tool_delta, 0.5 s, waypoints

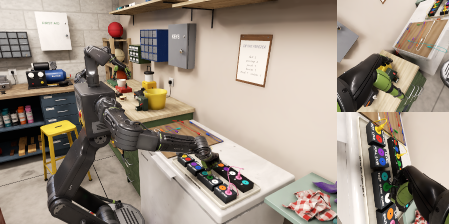R 202 619 854, 31 95 -11, 26 3 97, 0, tips 16 36 105, 20 54 106, 7 44 69, -10 41 62, -21 40 56. L -356 319 1636, -1 100 0, -100 -1 0, 96, tips 15 12 123, 21 -106 124, 4 -106 125, -13 -107 122, -28 -104 102. Base. Camera 686, 0 34 94, 100 0 0

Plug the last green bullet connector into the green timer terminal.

R506500457501501503513t501491503i498512501m499500504r500499504l500500503 L501499499500500500500 B500500500
